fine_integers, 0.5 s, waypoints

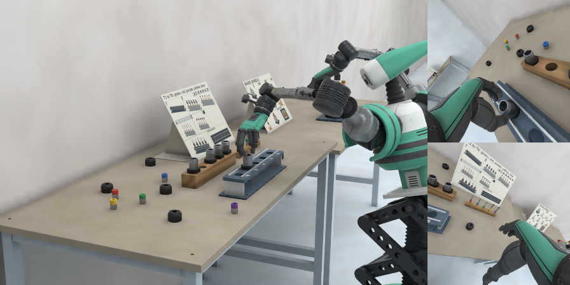R 430 31 1056, 0 0 -100, 100 0 0, 96, tips 15 -12 123, 21 106 124, 4 106 125, -13 107 122, -28 104 102. L 408 490 929, -4 2 -100, 2 -100 -2, 37, tips 16 -21 124, 23 -74 125, 6 -72 126, -10 -43 57, -22 -42 51. Base. Camera -954 2040 1473, 68 -69 -24, -71 -70 0
42952,3128,105559,-22214,-22208,14,9600,1492,-1201,12307,2112,10563,12425,394,10632,12533,-1256,10666,12163,-2816,10435,10224,40809,48963,92887,-31174,-328,631,3713,1647,-2088,12419,2342,-7379,12545,617,-7223,12596,-987,-4314,5666,-2203,-4206,5082,0,0,0

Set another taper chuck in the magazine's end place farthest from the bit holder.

42983,3173,105585,-22219,-22203,11,9600,1492,-1200,12307,2112,10562,12425,393,10631,12533,-1256,10666,12164,-2816,10434,10224,47626,54581,93977,-30833,4646,307,4744,1472,-1580,12416,2342,-7779,12545,617,-7823,12496,-980,-3954,6450,-2094,-3897,5928,5,-1,-1
